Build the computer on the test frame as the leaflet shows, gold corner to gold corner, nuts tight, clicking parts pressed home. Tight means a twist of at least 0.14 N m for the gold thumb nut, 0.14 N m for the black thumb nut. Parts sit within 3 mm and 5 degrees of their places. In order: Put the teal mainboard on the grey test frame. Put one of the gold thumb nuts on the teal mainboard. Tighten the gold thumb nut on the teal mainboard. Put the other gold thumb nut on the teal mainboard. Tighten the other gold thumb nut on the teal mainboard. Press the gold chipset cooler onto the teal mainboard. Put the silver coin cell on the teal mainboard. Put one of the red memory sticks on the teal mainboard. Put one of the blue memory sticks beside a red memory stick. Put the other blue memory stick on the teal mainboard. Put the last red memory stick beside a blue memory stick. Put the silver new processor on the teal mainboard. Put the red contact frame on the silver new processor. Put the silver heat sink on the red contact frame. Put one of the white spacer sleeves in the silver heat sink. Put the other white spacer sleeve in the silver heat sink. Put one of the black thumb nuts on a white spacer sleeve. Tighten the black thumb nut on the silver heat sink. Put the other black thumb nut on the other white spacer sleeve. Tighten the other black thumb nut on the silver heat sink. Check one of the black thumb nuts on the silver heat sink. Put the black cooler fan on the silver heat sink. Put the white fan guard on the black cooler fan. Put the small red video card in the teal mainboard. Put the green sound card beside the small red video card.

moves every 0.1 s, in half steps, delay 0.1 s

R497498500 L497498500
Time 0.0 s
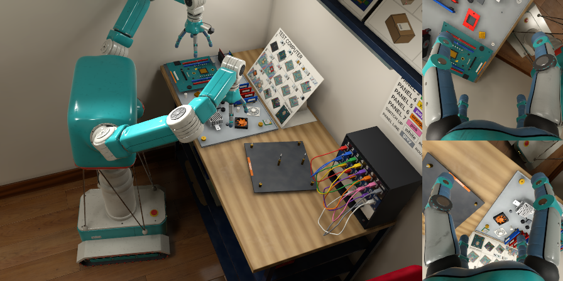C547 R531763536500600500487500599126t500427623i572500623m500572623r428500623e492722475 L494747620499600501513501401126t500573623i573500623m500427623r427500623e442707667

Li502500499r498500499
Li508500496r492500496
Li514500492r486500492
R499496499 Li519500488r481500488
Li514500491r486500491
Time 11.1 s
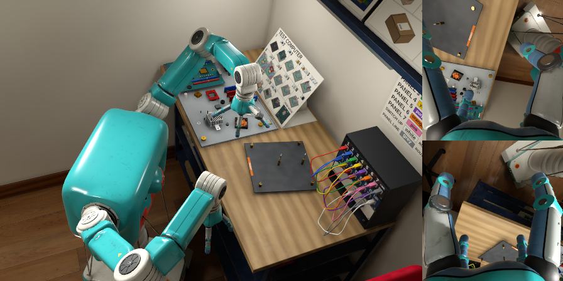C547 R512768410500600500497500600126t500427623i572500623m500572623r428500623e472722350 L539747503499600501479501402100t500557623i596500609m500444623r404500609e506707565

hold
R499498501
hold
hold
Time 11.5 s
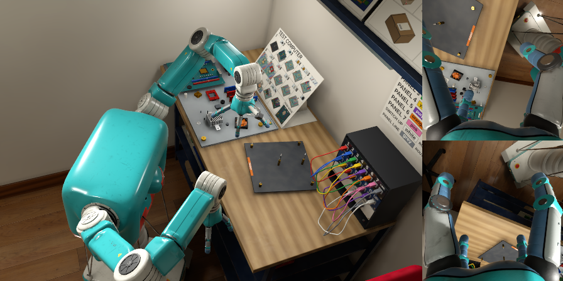C547 R512768410500600500497500600126t500427623i572500623m500572623r428500623e472722350 L539747503499600501479501402100t500557623i596500609m500444623r404500609e506707565

L499504524500498500500 B500500500
L502512552500494500500
L502520581500492500500
L503524599500490500500
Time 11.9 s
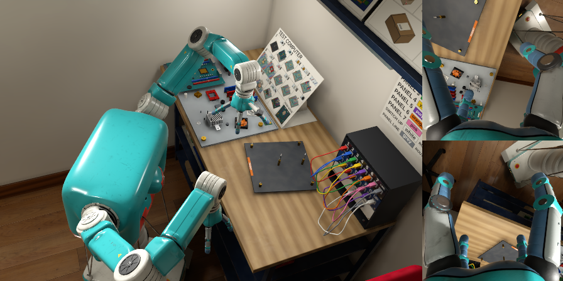C547 R512768410500600500497500600126t500427623i572500623m500572623r428500623e472722350 L539749511499600501482501402100t500557623i596500609m500444623r404500609e505709570

L503526607500488500500e465538578
L503528610500488500500
L503526610501488499500
L504528613501488499500
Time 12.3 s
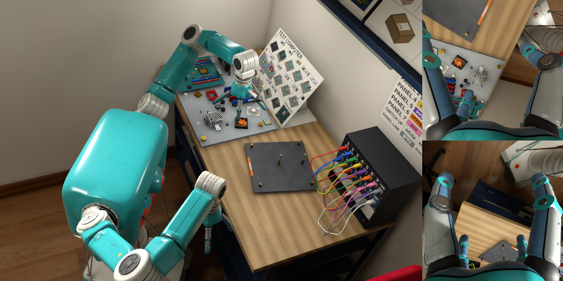C547 R512768410500600500497500600126t500427623i572500623m500572623r428500623e472722350 L540755534500600500491500400100t500557623i596500609m500444623r404500609e498718587

L501530613500488500500
L496530612501488501500
L492530610503488500500
L491530609501488499500
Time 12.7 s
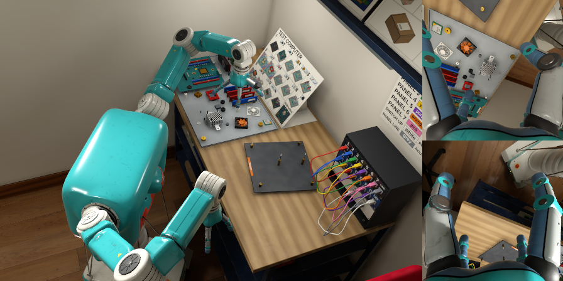C547 R512768410500600500497500600126t500427623i572500623m500572623r428500623e472722350 L540762559499600500500500400100t500557623i596500609m500444623r404500609e489731600

L488530609500486500500
L487532610500486500500
L485532609501488499500
L482532609503488500500e461546520
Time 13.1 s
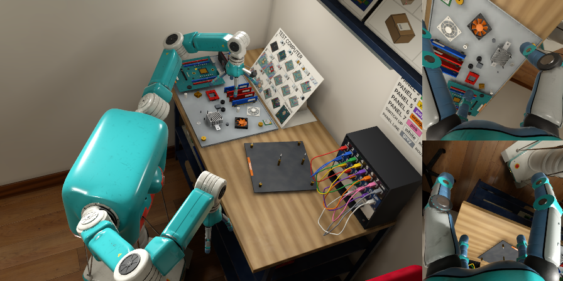C547 R512768410500600500497500600126t500427623i572500623m500572623r428500623e472722350 L538770583500600500510500401100t500557623i596500609m500444623r404500609e477742609

L479532609501486501500e459540516
L478534605500486500500e455526512
L472536605501486499500e451512507
L468534603501486499500e452498503
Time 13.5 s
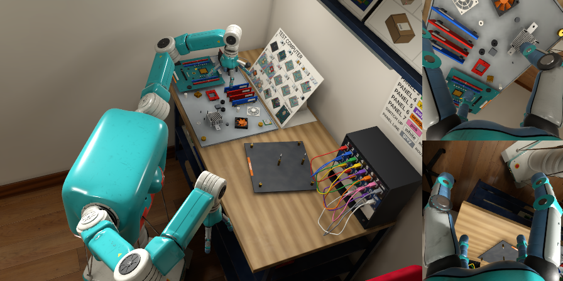C547 R512768410500600500497500600126t500427623i572500623m500572623r428500623e472722350 L533778607500600500520500402100t500557623i596500609m500444623r404500609e468750612

L465534603500486500500e458492500
L465534603501486499500e466496500
L461536602503484500500
L457538601501484501500
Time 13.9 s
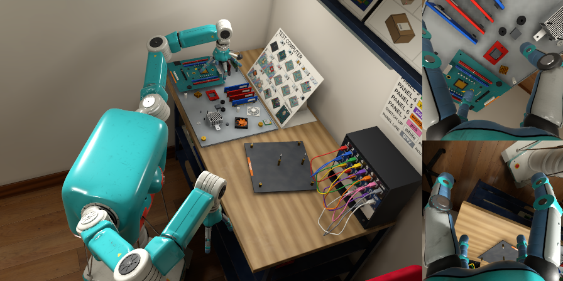C547 R512768410500600500497500600126t500427623i572500623m500572623r428500623e472722350 L526786630500600500531500405100t500557623i596500609m500444623r404500609e458750613

L453538599500484500500
L448536595501486499500
L444536591501486499500e494510503
L443538589500484500500e501512501
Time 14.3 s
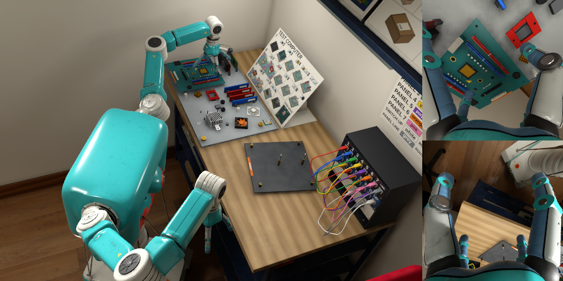C547 R512768410500600500497500600126t500427623i572500623m500572623r428500623e472722350 L515795651500600500542500409100t500557623i596500609m500444623r404500609e455750613

L444536588500486500500e513508501
L450534579503488500500e523504503
L465532555503490500500e521506501
L479530533
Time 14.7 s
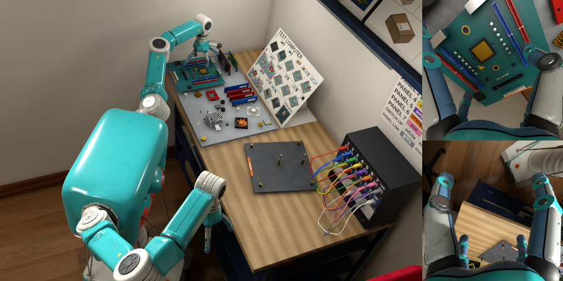C547 R512768410500600500497500600126t500427623i572500623m500572623r428500623e472722350 L503804669500600500551500414100t500557623i596500609m500444623r404500609e458752613

L492518514
hold
L500498500500498500500
hold
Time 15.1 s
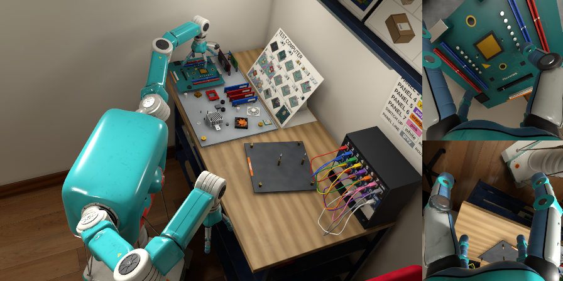C547 R512768410500600500497500600126t500427623i572500623m500572623r428500623e472722350 L502807672500600500552500415100t500557623i596500609m500444623r404500609e460753613

hold
hold
hold
L499498499
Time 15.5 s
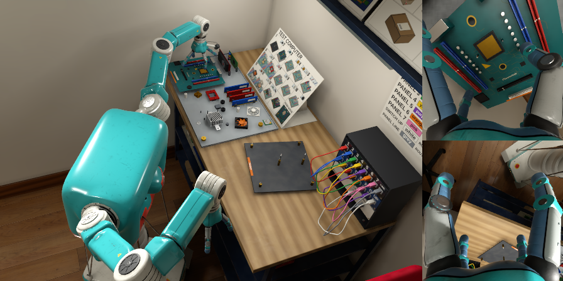C547 R512768410500600500497500600126t500427623i572500623m500572623r428500623e472722350 L502807672500600500553500415100t500557623i596500609m500444623r404500609e460753613

L500498497
hold
L500498500
hold
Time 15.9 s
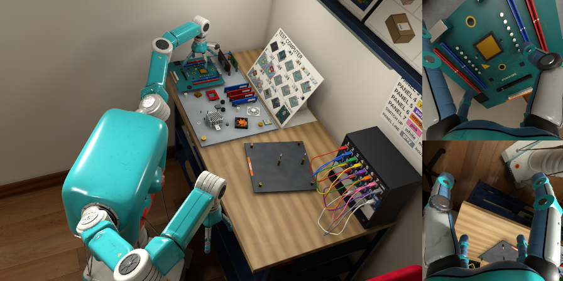C547 R512768410500600500497500600126t500427623i572500623m500572623r428500623e472722350 L502807672500600500553500415100t500557623i596500609m500444623r404500609e460753613

hold
L506518497500502500500
L511540494
L510548496
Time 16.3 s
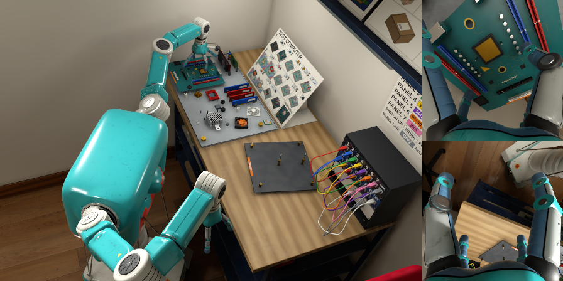C547 R512768410500600500497500600126t500427623i572500623m500572623r428500623e472722350 L503811671500600500552500415100t500557623i596500609m500444623r404500609e460753613

L504546499
L500536500
L499524501
L499510501
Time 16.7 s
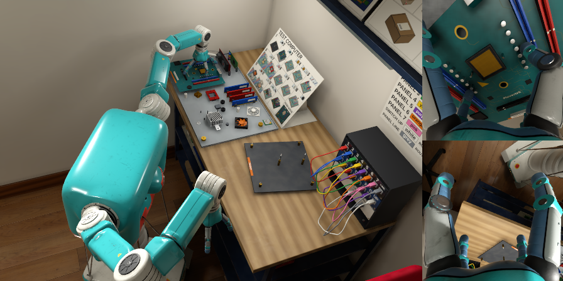C547 R512768410500600500497500600126t500427623i572500623m500572623r428500623e472722350 L504820671500600500552500415099t500556623i596500609m500444623r404500609e461755614

L500502500m500499500
Lt500490500m500508500
Lt500495500m500505500
Lt500488500i497500503m500517500r503500503
Lt500481499i495500504m500528498r505500504
Lt500478498i495500504m500532497r505500504
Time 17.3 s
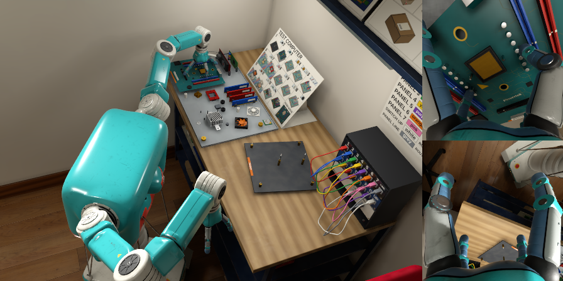C547 R512768410500600500497500600126t500427623i572500623m500572623r428500623e472722350 L504821671500600500552500415095t500554623i596500609m500445623r404500609e462756614

Li495500504m500532496r505500504
Lt500478497i495500504r505500504
Li495500504r505500504
Li494500504m500532496r506500504
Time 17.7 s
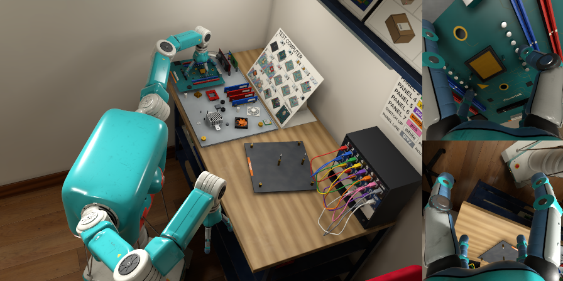C547 R512768410500600500497500600126t500427623i572500623m500572623r428500623e472722350 L504821671500600500553500415092t500552623i590500614m500447623r410500614e462756614

L499490501
L499468501
L499444499i497500502r503500502
L500428494i496500502r504500502e492490500
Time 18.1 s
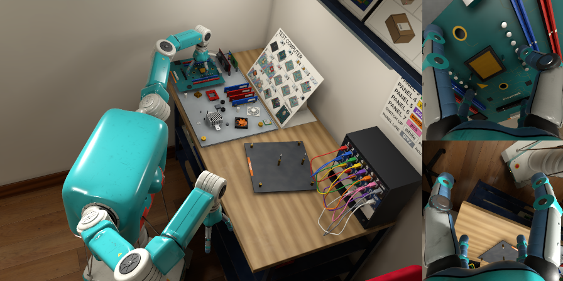C547 R512768410500600500497500600126t500427623i572500623m500572623r428500623e472722350 L504818671500600500552500415092t500552623i584500618m500447623r416500618e461755613

L513434479500502500500
L529446453
L542460429500504500500i497500501r503500501
L553478412500504500500
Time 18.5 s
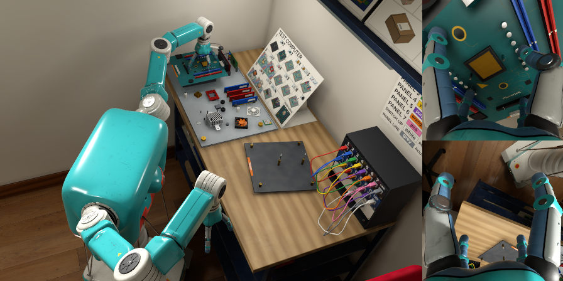C547 R512768410500600500497500600126t500427623i572500623m500572623r428500623e472721350 L507805666500600500552500414092t500552623i580500620m500447623r420500620e458752613

L560490405500504500500i497500502r503500501
L562492403499506499500e507500501
L560492402e513504501
L560492402499504499500
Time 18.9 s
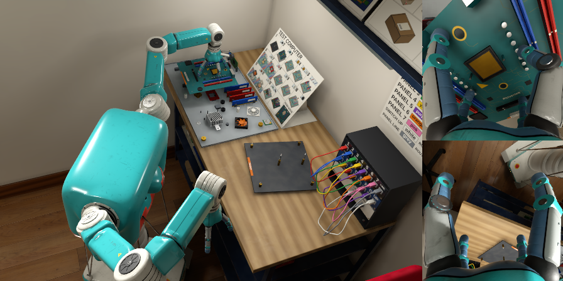C547 R512768410500600500497500600126t500427623i572500623m500572623r428500623e472722350 L520803646500600500548500412092t500552623i578500621m500447623r424500621e456751613

L560492402499506501500i501500499r501500501
L560492402499506501500
L562490403
L560490402499504499500i498500500
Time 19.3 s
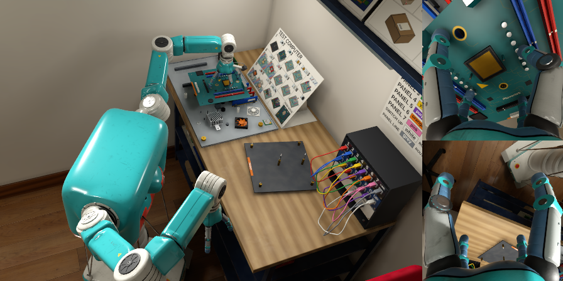C547 R512768410500600500497500600126t500427623i572500623m500572623r428500623e472722350 L534802624500600500545500411092t500552623i578500621m500447623r424500622e462749613

L560490402499506499500
L559490403500506500500
L560492402500504500500
L560492402499504499500
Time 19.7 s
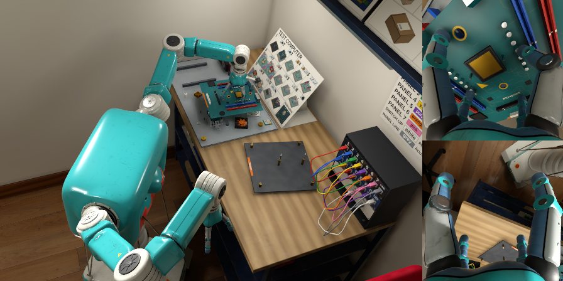C547 R512768410500600500497500600126t500427623i572500623m500572623r428500623e472722350 L547801603500600500542501409092t500552623i576500621m500447623r425500622e476745610

L559490403499506499500
L559490403500506500500e578474459
L560490402500504500500
L560488402499504499500
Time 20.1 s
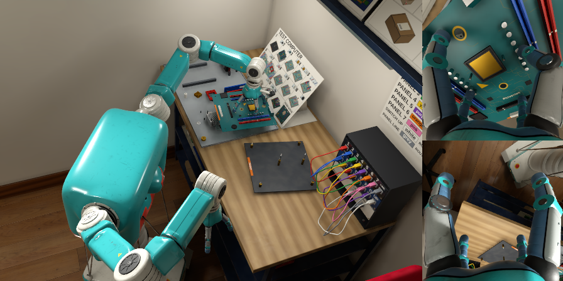C547 R512768410500600500497500600126t500427623i572500623m500572623r428500623e472722350 L561801582499600500539501408092t500552623i576500621m500447623r425500622e493740603

L557492402499506499500
L559490403499506499500
L559490403500504500500
L557490402500504500500e569492419
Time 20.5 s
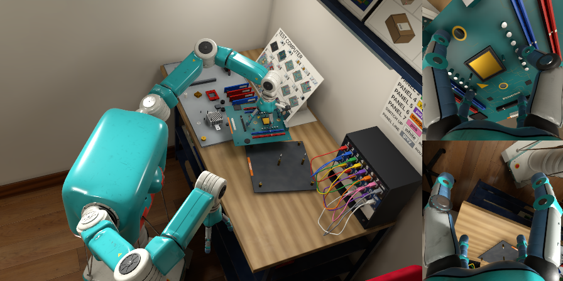C547 R512768410500600500497500600126t500427623i572500623m500572623r428500623e472722350 L575800560500600500535500406092t500552623i576500621m500447623r425500622e510737590

L557492402500506500500
L559490403500506497500
L557490405
L553492409500504500500
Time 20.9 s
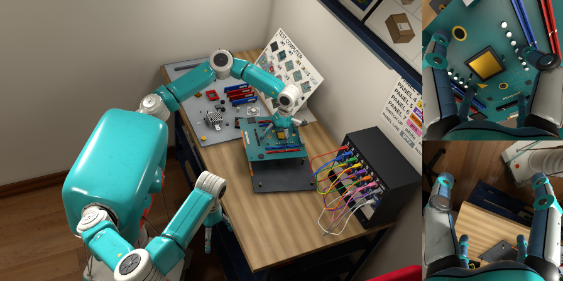C547 R512768410500600500497500600126t500427623i572500623m500572623r428500623e472722350 L589799538500600500532500405092t500552623i576500621m500447623r425500622e525737571

L542498426500504500500
L527510453
L511512477499502499500
L503502491
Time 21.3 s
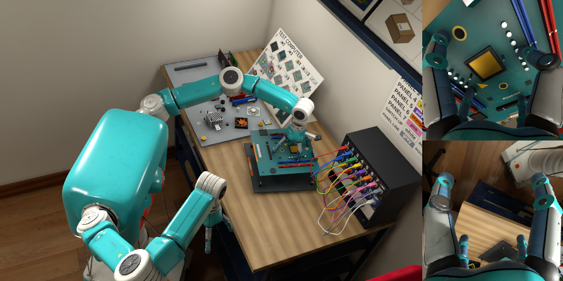C547 R513768410500600500497500600126t500427623i572500623m500572623r428500623e472722350 L599800522499600501530501405092t500552623i576500621m500447623r425500622e533742553

hold
hold
hold
hold
hold
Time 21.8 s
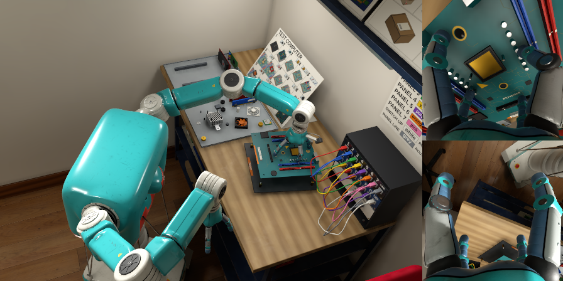C547 R512768410500600500497500600126t500427623i572500623m500572623r428500623e472722350 L599801521500600500529500404092t500552623i576500621m500447623r425500622e534743552

L497492503
hold
L496492501
hold
hold
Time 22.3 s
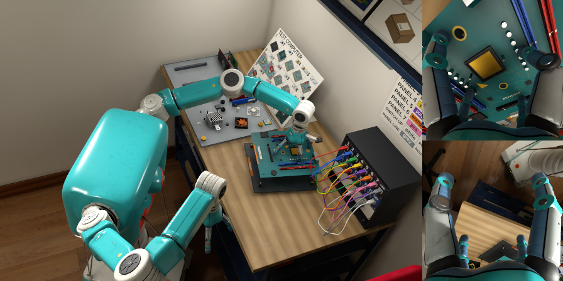C547 R512768410500600500497500600126t500427623i572500623m500572623r428500623e472722350 L599801522500600500529500404092t500552623i576500621m500447623r425500622e534743552

L494502503500498506500
L492512506500498508500
L494516503500500506500
L497514503500500503500
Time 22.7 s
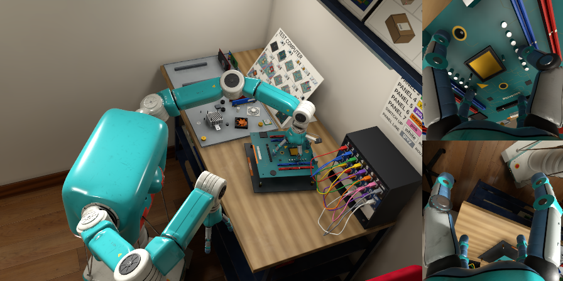C547 R512768410500600500497500600126t500427623i572500623m500572623r428500623e472722350 L598803522497600500530501405092t500552623i576500621m500447623r425500622e534744552

L497522500
L497530500
L497528500
L497520500
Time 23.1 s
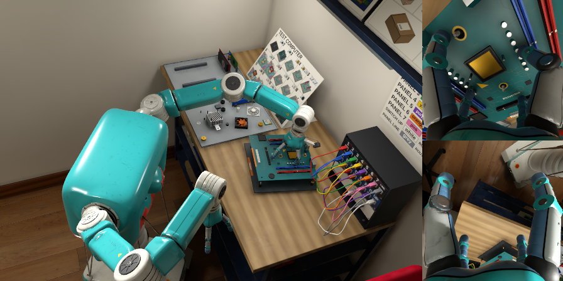C547 R512768410500600500497500600126t500427623i572500623m500572623r428500623e472722350 L598809522495600500530501405092t500552623i576500621m500447623r425500622e535747552

L497508500
hold
hold
L499500499
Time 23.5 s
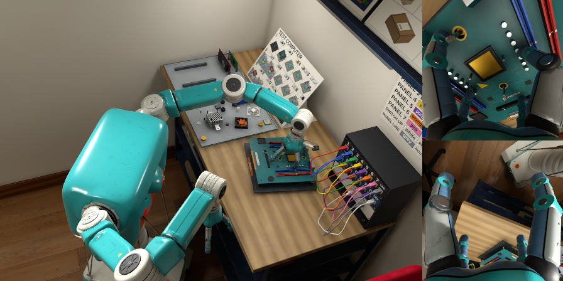C547 R512768410500600500497500600126t500427623i572500623m500572623r428500623e472722350 L598813522495600500530501405092t500552623i576500621m500447623r425500622e535749552

L500508500
L500512500
L497510500
L497510500
